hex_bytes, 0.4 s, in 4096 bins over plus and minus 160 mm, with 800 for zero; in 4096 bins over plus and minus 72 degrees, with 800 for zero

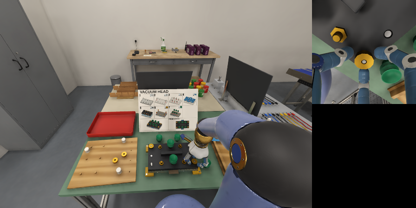R 200 601 329, 0 100 0, 96 0 27, 36, tips 0 -26 147, 22 13 147, -22 13 147. Base. Head -3 36. Camera 664, 0 58 81, 100 0 0

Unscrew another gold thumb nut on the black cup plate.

800800800805807D8FBF5800800800800800800800800800800800800800800
